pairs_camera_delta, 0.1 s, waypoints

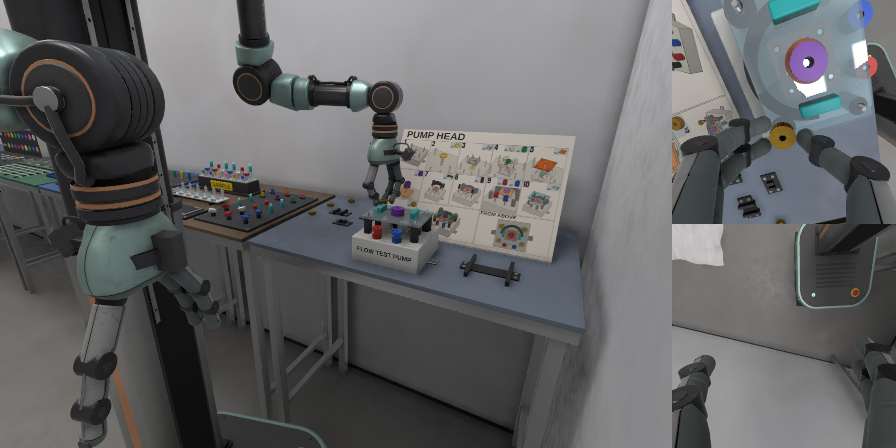R -168 129 337, 1 94 35, 23 -35 91, 126, tips 0 -75 146, 12 74 147, -12 74 147. L 115 -64 875, 1 94 35, -79 23 -57, 23, tips 0 20 145, 12 -20 146, -12 -19 146. Base. Camera 374, -2 -94 -35

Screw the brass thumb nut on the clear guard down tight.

R: position x=+0 y=+0 z=+0 | L: position x=+0 y=+0 z=+0 rotation rx=-0.3 ry=-15.2 rz=-5.7 grip=-5 thumb thumb_x=+0 thumb_y=-1 thumb_z=+0 index index_x=+0 index_y=+4 index_z=+1 middle middle_x=+0 middle_y=+3 middle_z=+1 | base forward=+0 left=+0 turn_left=+0.0
